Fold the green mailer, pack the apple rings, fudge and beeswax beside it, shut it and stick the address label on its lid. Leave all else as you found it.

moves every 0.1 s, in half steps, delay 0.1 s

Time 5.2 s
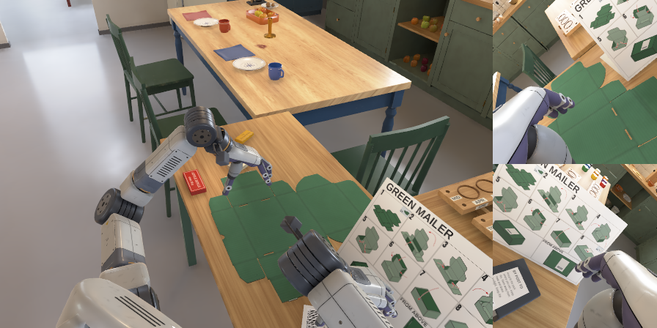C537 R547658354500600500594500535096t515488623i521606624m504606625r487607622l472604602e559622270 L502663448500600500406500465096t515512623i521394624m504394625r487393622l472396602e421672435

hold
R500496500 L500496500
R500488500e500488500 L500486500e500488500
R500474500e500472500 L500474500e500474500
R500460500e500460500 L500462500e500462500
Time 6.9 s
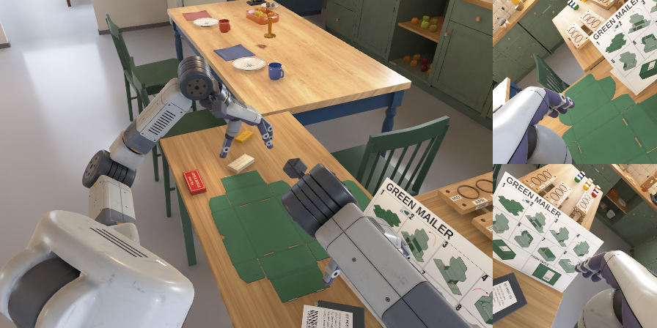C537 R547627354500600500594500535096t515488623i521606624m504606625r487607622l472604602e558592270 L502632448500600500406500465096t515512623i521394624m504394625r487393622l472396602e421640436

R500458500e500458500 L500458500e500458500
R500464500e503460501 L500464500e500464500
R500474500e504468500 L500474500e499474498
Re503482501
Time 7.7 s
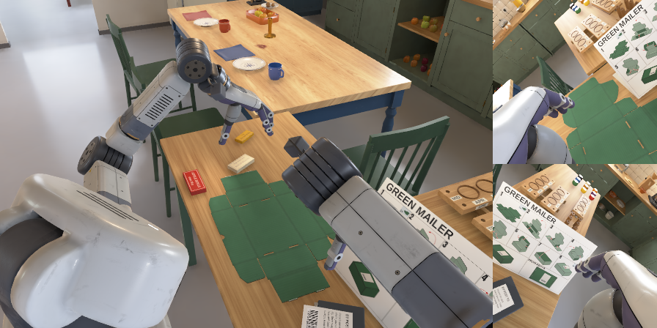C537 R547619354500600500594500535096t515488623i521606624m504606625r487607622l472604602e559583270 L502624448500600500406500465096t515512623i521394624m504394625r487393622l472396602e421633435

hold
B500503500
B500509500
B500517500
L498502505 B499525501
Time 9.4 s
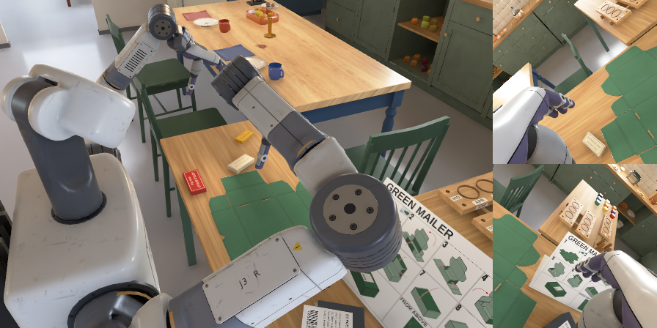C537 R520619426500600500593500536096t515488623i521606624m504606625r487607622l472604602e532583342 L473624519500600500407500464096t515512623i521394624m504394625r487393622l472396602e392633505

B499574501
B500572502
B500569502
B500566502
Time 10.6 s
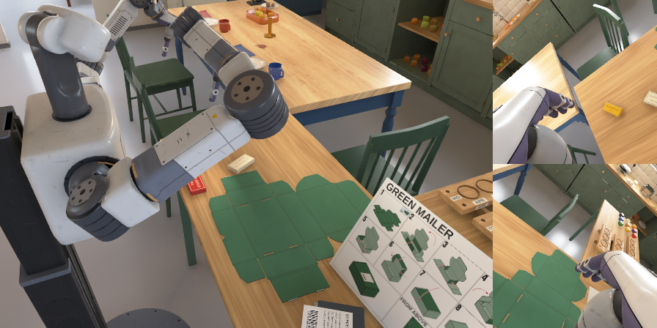C537 R493619495500600500593500537096t515488623i521606624m504606625r487607622l472604602e506583411 L445624588500600500407500463096t515512623i521394624m504394625r487393622l472396602e364633573

B500515500
B500507500
hold
hold
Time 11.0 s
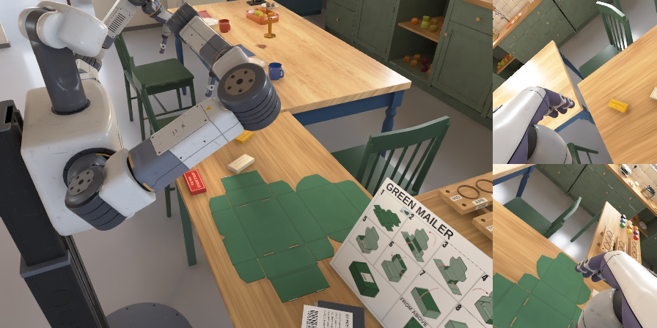C537 R491619499500600500593500537096t515488623i521606624m504606625r487607622l472604602e504583415 L444624592500600500407500463096t515512623i521394624m504394625r487393622l472396602e363633577

hold
hold
hold
hold
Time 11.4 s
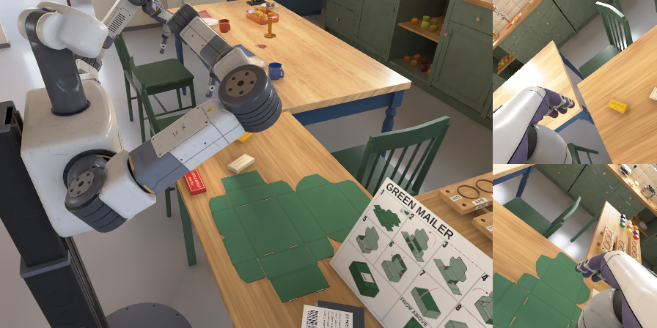C537 R491619498500600500593500537096t515488623i521606624m504606625r487607622l472604602e505583415 L444624591500600500407500463096t515512623i521394624m504394625r487393622l472396602e363633577

hold
hold
hold
R496504502501498502500
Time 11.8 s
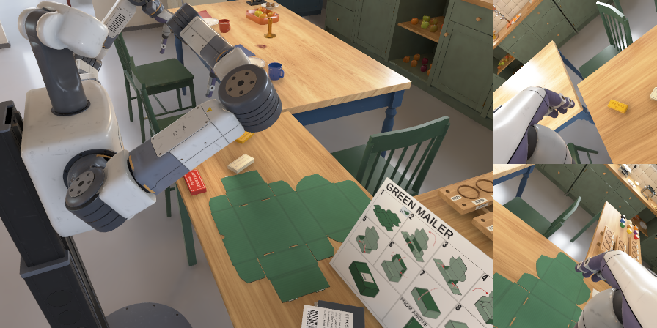C537 R491619498500600500593500537096t515488623i521606624m504606625r487607622l472604602e504583415 L444624591500600500407500463096t515512623i521394624m504394625r487393622l472396602e363633577

R491508504501496508500
R485514506501496513500e503504497
R480520509502494519500e502500495
R472524510504492524500e504502494
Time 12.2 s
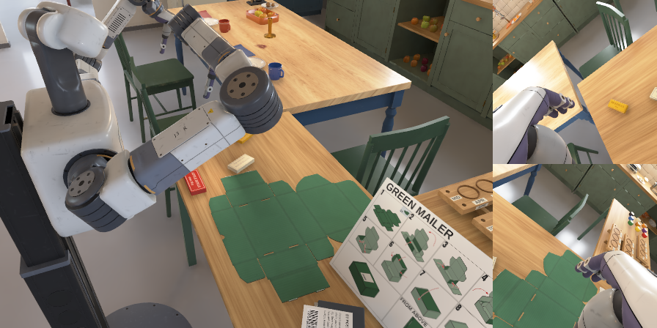C537 R488622500492600501591507540096t515488623i521606624m504606625r487607622l472604602e505584414 L444624591500600500407500463096t515512623i521394624m504394625r487393622l472396602e363633577

R464526512505490531500e508510492
R457526512504490535500e508512492
R450524515507490541500e509514492
R444522516509490546500e510514489
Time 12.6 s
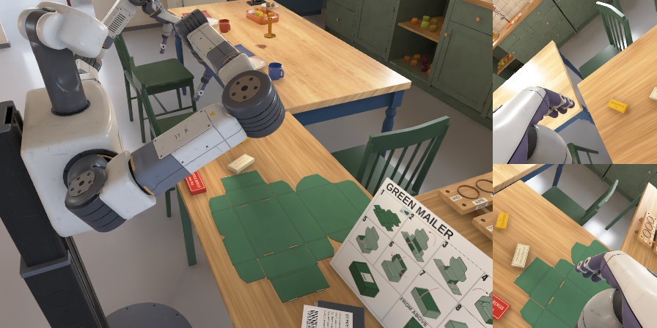C537 R478627502468595503584527547096t515488623i521606624m504606625r487607622l472604602e507586413 L444624591500600500407500463096t515512623i521394624m504394625r487393622l472396602e363633577

R436516517512492552500e512518488
R433508521514494557500e512520488
R432494523516498563500e511518486
R437482525519502568500e512520484
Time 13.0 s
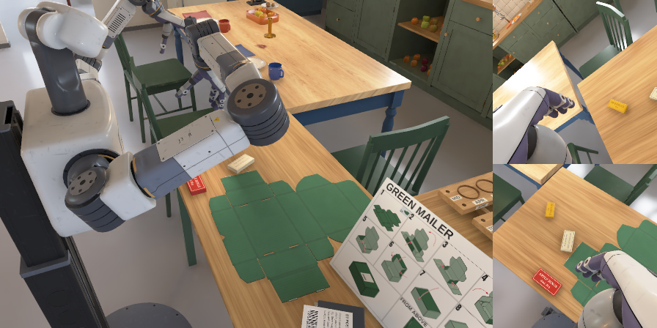C537 R464628507434575509566552554096t515488623i521606624m504606625r487607622l472604602e509589411 L444624591500600500407500463096t515512623i521394624m504394625r487393622l472396602e363633577

R441468530520508572500e514524483
R453454533522514575500e514528483
R473442538521522578500e514528483
R495432544522530580500e514528481
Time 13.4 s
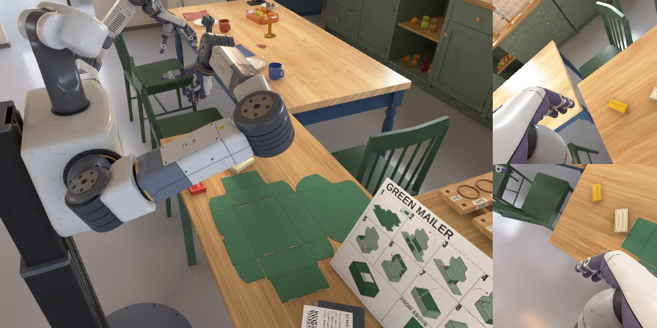C537 R453618514408530525538571559096t515488623i521606624m504606625r487607622l472604602e511594408 L444624591500600500407500463096t515512623i521394624m504394625r487393622l472396602e363633577

R522426549521538583500e514528481
R553430551519544583500e513530479
R585436550515552585500e513532479
R618448547511562585500e512534477
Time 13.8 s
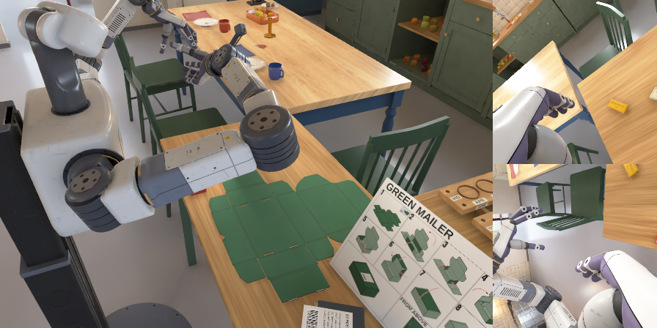C537 R462601526420471552512578561096t515488623i521606624m504606625r487607622l472604602e514600404 L444624591500600500407500463096t515512623i521394624m504394625r487393622l472396602e363633577

R642464536504566585500e511532476
R659484520501568587500e510534474
R667500503496568591500e510532467
R664514481492564593500e509536466
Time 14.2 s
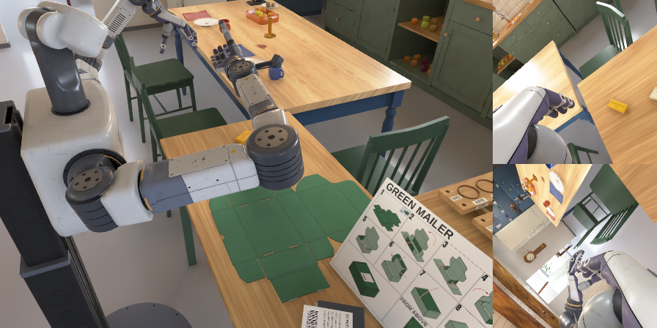C537 R496595531481438576492579561096t515488623i521606624m504606625r487607622l472604602e516607398 L444624591500600500407500463096t515512623i521394624m504394625r487393622l472396602e363633577

R655522461492560597500e507538462
R635530443494552601500e506538458
R612530432495546605500e504538455
R586530423497538604500e502534454
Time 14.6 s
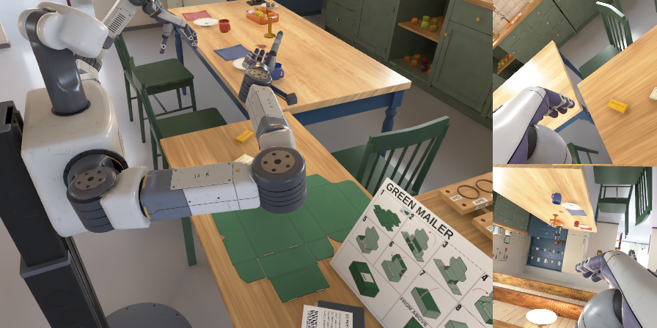C537 R527601521551455573464566566096t515488623i521606624m504606625r487607622l472604602e517614389 L444624591500600500407500463096t515512623i521394624m504394625r487393622l472396602e363633577

R564534416499532603500e499536448
R543536414500526600500e497536447
R527538412499522598500e495540450
R513546409497520593500e491538445
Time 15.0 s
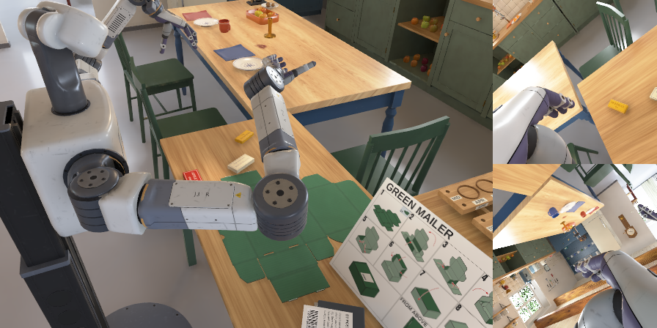C537 R538610502580505560442531575096t515488623i521606624m504606625r487607622l472604602e517622379 L444624591500600500407500463096t515512623i521394624m504394625r487393622l472396602e363633577

R504558409492518586500e488532442
R499568409489516581500e484534439
R496578410485514576500e482534444
R495588408482512573500e478536440
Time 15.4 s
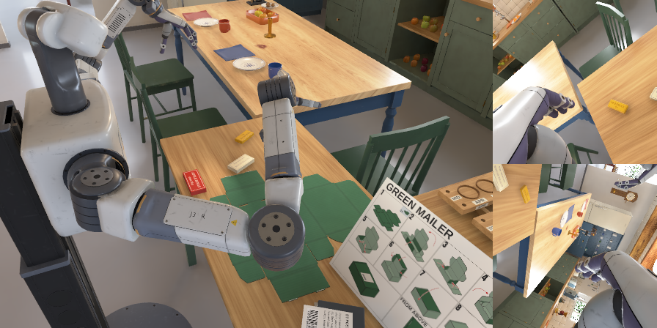C537 R538626483569553549442501581096t515488623i521606624m504606625r487607622l472604602e514629367 L444624591500600500407500463096t515512623i521394624m504394625r487393622l472396602e363633577

R494594407479510568500
R492598407480510563500
R489596409480510559500
R488594412480508554500
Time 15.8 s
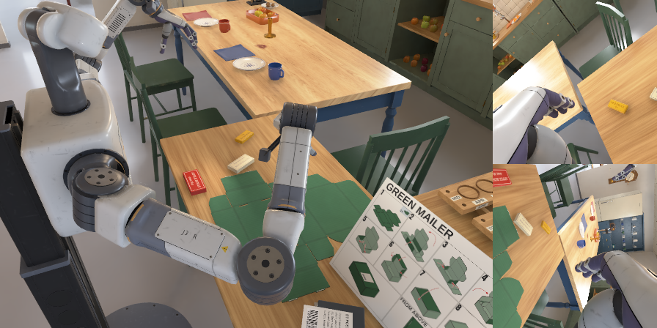C537 R535647463539585535451487586096t515488623i521606624m504606625r487607622l472604602e508635354 L444624591500600500407500463096t515512623i521394624m504394625r487393622l472396602e363633577

R487586416482508549500
R485578421485508546500e468512451
R485566430489506540500e470506456
R484556437489506535500e472506462
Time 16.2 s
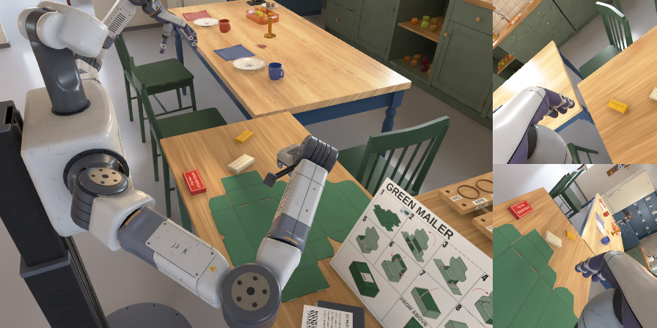C537 R531663447511596525460481590096t515488623i521606624m504606625r487607622l472604602e501638344 L444624591500600500407500463096t515512623i521394624m504394625r487393622l472396602e363633577

R484544448490504528500e479504472
R487532460494504522500e485498480
R492524471496502517500e486500482
R496514480498502510500
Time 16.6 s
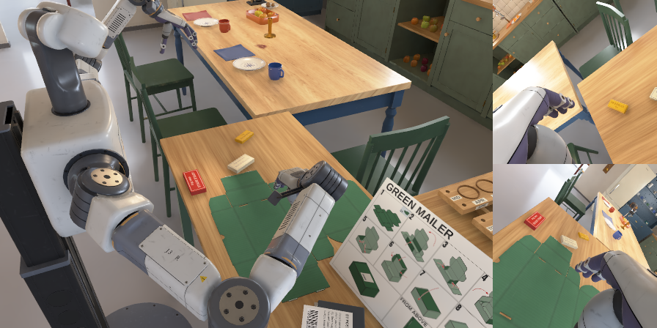C537 R527671437495598520466479592096t515488623i521606624m504606625r487607622l472604602e497639339 L444624591500600500407500463096t515512623i521394624m504394625r487393622l472396602e363632577

R498506490
R499502498498500501500
hold
hold
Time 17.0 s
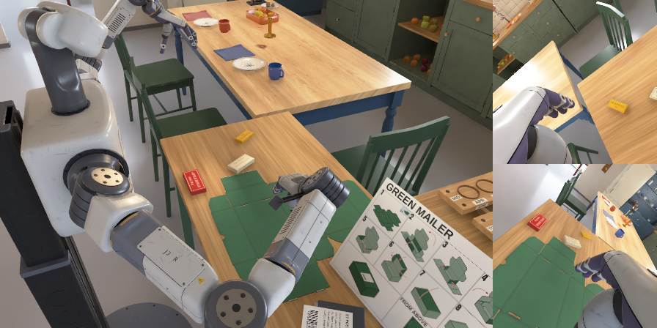C537 R527672436493598519467479592096t515488623i521606624m504606625r487607622l472604602e497639339 L444624591500600500407500463096t515512623i521394624m504394625r487393622l472396602e363633577

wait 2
L500502500
L503510501498502501500
L507522501496504502500
L512532502494508501500e506522499
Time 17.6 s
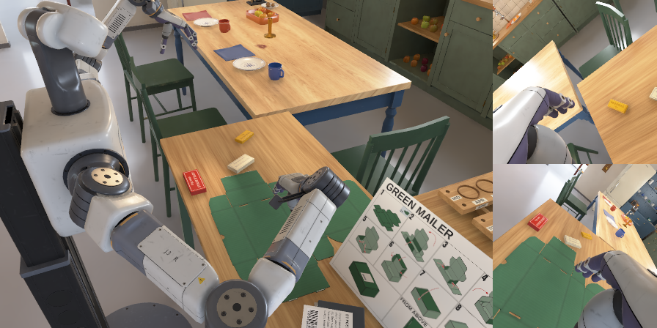C537 R527672436493598519467479592096t515488623i521606624m504606625r487607622l472604602e497639339 L444625591500600499407499464096t515512623i521394624m504394625r487393622l472396602e363633577

L515540500494510501500e508532499
L519550498492512501500e514538498
L525560493490516502500e516540497
L533568486489520500500e523546497
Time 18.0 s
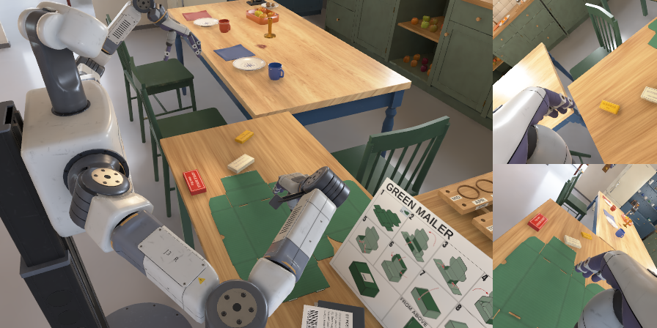C537 R527672436493598519467479592096t515488623i521606624m504606625r487607622l472604602e497639339 L448634591498600494404497471096t515512623i521394624m504394625r487393622l472396602e365640576

L543574479489522500500e526552495
L554578470488526498500e537554495
L562578458488530498500e545554493
L570578445488534498500e553554492
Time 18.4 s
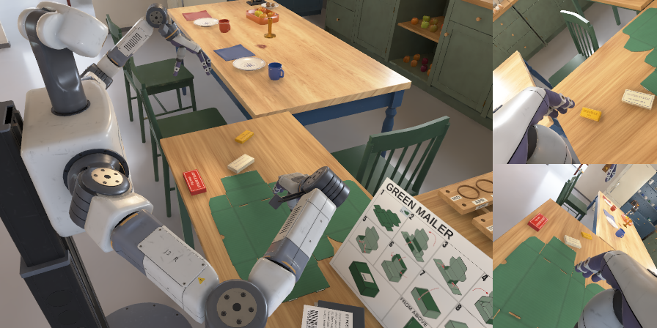C537 R527672436493598519467480592096t515488623i521606624m504606625r487607622l472604602e497639339 L457650586497599486401495489096t515512623i521394624m504394625r487393622l472396602e373651575

L578576433490538498500e561552491
L585572419491542495500
L588566407493544494500
L588556396495546493500e579536487
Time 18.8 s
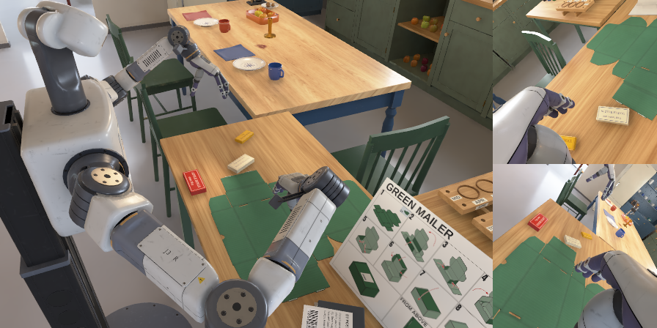C537 R527672436493598519467480592096t515488623i521606624m504606625r487607622l472604602e497639339 L473665571494598481401497517096t515512623i521394624m504394625r487393622l472396602e387661573

L587550385497548493500e583528486
L583540381500548491500e585520485
L575534378503548492500e586512482
L567528375505548491500e587506479
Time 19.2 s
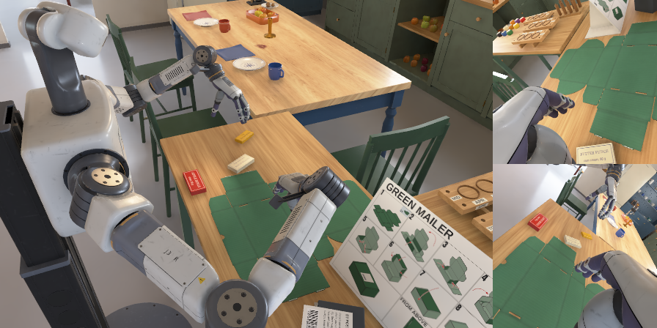C537 R527672436493598519467480592096t515488623i521606624m504606625r487607622l472604602e497639339 L491675547492598483413502549096t515512623i521394624m504394625r487393622l472396602e405665570

L560522378507546491500e583498479
L549518383507544491500e578492479
L540516391509542492500e572488480
L531514401509540492500e566486480
